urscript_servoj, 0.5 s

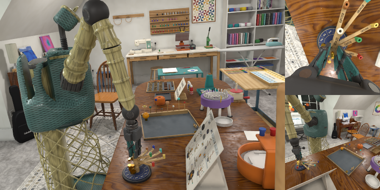R joints 160 37 -48 131 -43 -10 -61, 332 -613 893, 0 0 -100, 71 -70 0, 21. Torso joints 678. Base. Camera 132 -1646 1560, 24 92 -32, 96 -27 -8
servoj([2.7845, 0.6520, -0.8408, 2.2895, -0.7484, -0.1719, -1.0620])
rq_move(208)
set_torso([0.678])
set_base([0.000, 0.000, 0.0000])

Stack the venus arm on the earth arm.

servoj([2.7517, 0.6544, -0.8321, 2.2877, -0.7505, -0.1407, -1.0547])
rq_move(173)
